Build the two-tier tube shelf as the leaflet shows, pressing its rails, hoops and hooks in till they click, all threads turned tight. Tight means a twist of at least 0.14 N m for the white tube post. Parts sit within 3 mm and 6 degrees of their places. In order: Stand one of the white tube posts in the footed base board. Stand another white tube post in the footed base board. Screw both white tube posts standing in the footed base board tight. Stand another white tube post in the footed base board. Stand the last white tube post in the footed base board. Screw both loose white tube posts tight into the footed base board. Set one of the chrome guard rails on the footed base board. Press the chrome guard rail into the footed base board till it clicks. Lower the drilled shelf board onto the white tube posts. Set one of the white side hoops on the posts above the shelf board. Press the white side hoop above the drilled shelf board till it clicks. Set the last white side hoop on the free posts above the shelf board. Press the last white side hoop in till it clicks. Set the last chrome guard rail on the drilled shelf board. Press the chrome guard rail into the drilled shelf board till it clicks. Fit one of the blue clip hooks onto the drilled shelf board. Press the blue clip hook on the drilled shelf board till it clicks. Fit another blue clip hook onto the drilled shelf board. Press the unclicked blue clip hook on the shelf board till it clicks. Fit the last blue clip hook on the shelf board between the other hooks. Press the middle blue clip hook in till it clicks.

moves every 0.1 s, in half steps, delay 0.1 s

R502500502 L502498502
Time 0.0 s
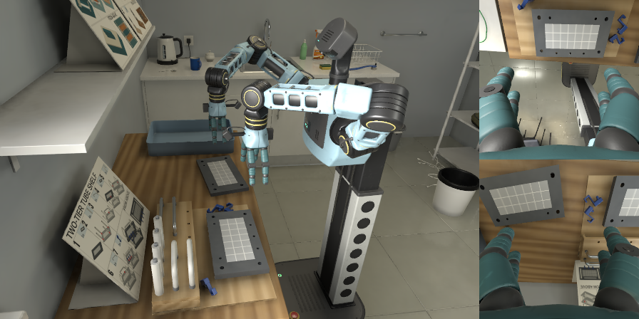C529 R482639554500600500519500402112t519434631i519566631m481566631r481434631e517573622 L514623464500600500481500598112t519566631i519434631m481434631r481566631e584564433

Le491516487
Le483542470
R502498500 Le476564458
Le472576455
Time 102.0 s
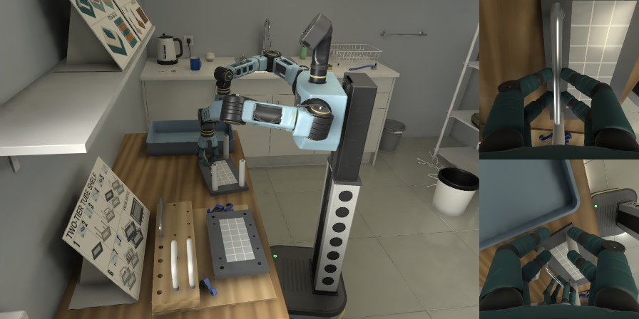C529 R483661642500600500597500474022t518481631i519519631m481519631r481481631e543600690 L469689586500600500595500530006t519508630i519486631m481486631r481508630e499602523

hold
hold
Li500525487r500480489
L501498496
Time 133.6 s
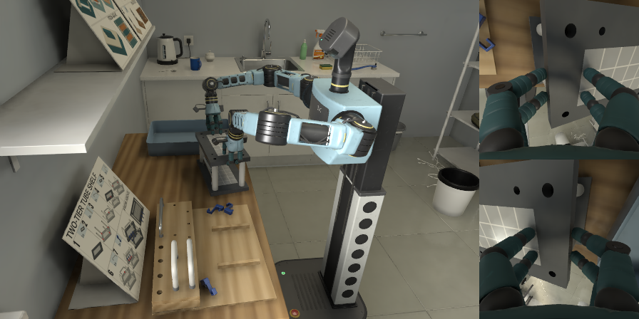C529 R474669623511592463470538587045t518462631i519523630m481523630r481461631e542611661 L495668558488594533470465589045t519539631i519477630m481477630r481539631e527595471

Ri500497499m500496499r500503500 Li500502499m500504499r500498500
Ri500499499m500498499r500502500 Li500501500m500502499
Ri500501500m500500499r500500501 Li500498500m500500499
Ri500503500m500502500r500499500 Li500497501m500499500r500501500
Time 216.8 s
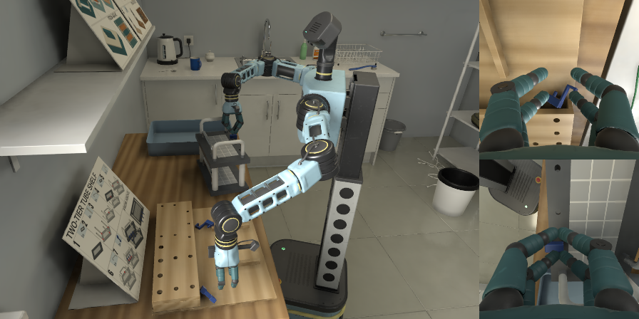C529 R496658605505599485405500469000t519492631i519505630m481506631r481493631e536603677 L495692424500600499517499401029t519523631i519477631m481477631r481523631e560612459

R502456502 L510502533507548508500i500498500
R502430500 L514506550510578512500
R504414501 L516508562513602517500e545508499
R504416501 L516508569514614519500e543512501
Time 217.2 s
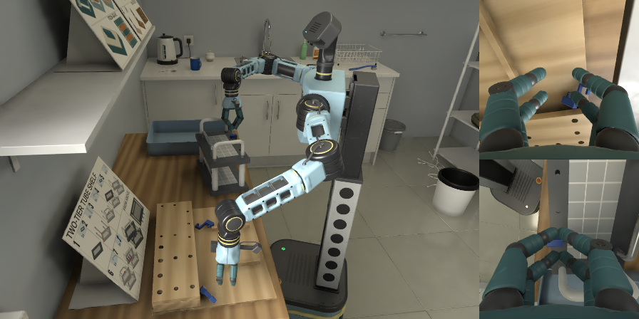C529 R496649605505599485405500469000t519492630i519505630m481506630r481493630e536599677 L497693430495600504481503402032t519524631i519476631m481476631r481524631e565612458

R504432501 L516508571514614519500e536514501
R502458500 L514506562513598517500e522510501
L510506549510578512500e512508500
L506502530507548508500
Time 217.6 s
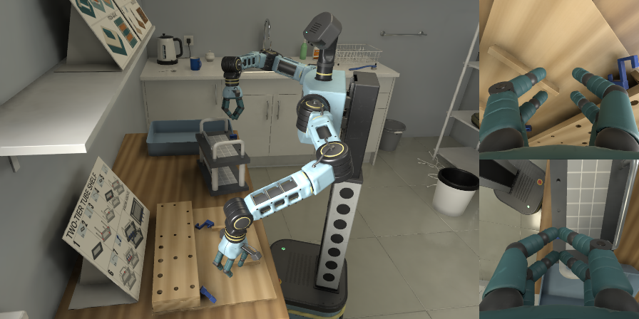C529 R496640605505599485405500469000t519492630i519505630m481506630r481493630e536595676 L499695441492598515430505429032t519524631i519476631m481476631r481524631e570614459

hold
hold
L504498503
hold
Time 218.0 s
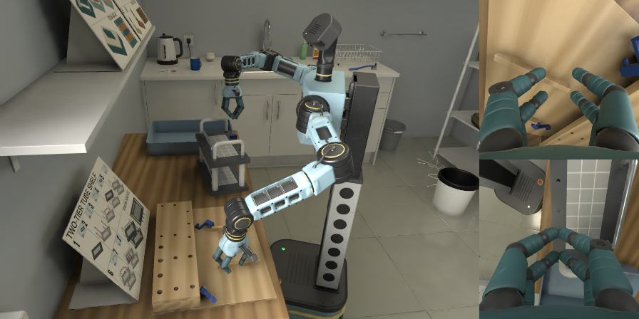C529 R496640605505599485405500469000t519492630i519505630m481506630r481493630e536596676 L499695442492598518423505437032t519524631i519476631m481476631r481524631e571614459

hold
hold
hold
R503498505
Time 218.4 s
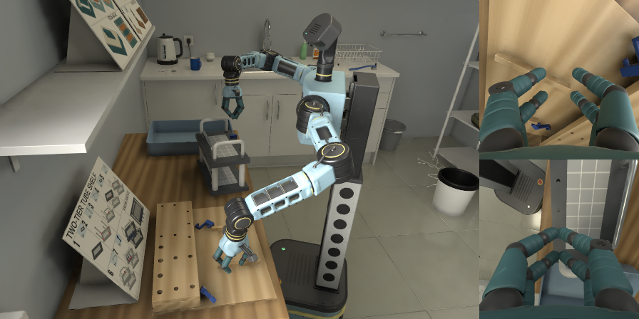C529 R496640605505599485405500469000t519492630i519505630m481506630r481493630e536596676 L499695443492598518423505436032t519524631i519476631m481476631r481524631e571614459

hold
hold
hold
hold
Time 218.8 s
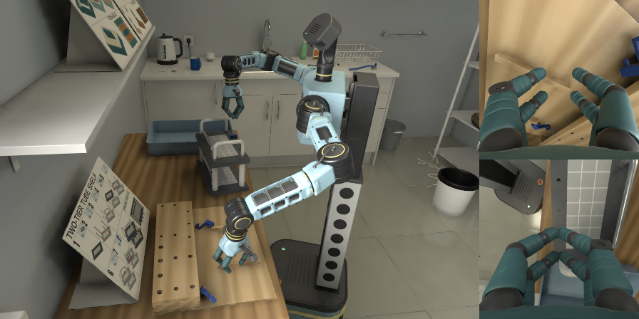C529 R496640605505599485405500469000t519492630i519505630m481506630r481493630e536596676 L499695443492598518423505436032t519524631i519476631m481476631r481524631e571614459

B500503501
B499513503
B497527507
B496540510
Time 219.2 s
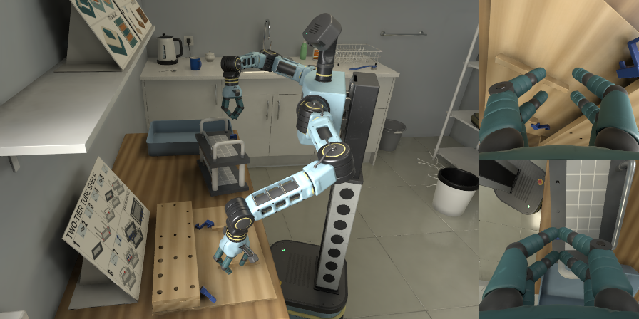C529 R495640601505599485405500468000t519492630i519505630m481506630r481493630e535596671 L500694438492598517424504436032t519524631i519476631m481476631r481524631e571614453

B496547512
B496549512
B496545511
Rt500501499 B496536508
